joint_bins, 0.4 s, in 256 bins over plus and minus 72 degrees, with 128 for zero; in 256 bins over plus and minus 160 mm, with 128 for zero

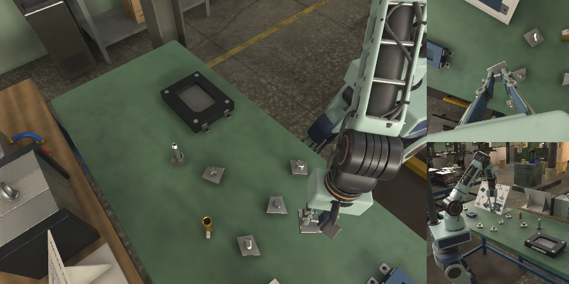R joints -5 39 38 98 -29 53 -4, 462 276 127, 0 0 -100, 85 -53 0, 21. Torso joints 405. Base. Camera 721 389 736, -16 -55 -82, -93 35 -6

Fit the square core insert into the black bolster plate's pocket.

132 124 127 130 131 128 131 21 128 128 128 128
